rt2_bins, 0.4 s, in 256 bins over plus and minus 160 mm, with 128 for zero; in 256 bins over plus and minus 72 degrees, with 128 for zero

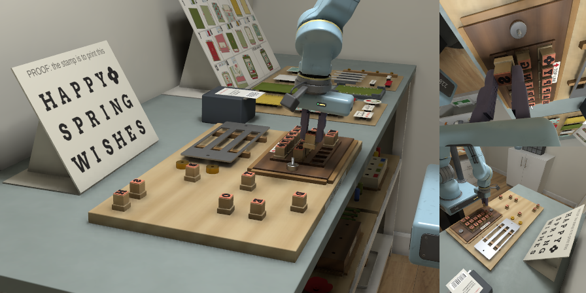R 407 46 923, 7 -6 -100, 100 0 7, 19. Camera 135 1245 1287, 34 -89 -31, -93 -36 2

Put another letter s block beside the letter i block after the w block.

0 122 62 123 125 125 128 200
